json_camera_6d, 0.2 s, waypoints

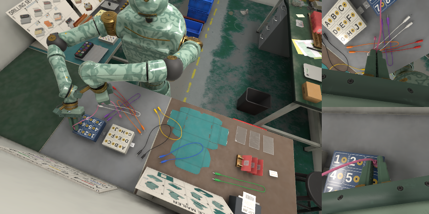R -475 114 813, -6 92 38, -100 -5 -5, 10. L -258 -27 708, -6 45 89, -33 -85 41, 1. Base. Camera 875, 6 -45 -89
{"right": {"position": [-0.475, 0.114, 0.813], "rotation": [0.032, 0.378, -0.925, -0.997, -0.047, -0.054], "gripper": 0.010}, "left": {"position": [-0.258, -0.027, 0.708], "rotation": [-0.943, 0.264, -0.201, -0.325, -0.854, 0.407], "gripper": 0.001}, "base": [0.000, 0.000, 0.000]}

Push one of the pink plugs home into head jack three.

{"right": {"position": [-0.474, 0.114, 0.813], "rotation": [0.032, 0.401, -0.916, -0.997, -0.047, -0.055], "gripper": 0.000}, "left": {"position": [-0.258, -0.026, 0.708], "rotation": [-0.944, 0.268, -0.194, -0.326, -0.853, 0.407], "gripper": 0.000}, "base": [0.000, 0.000, 0.001]}
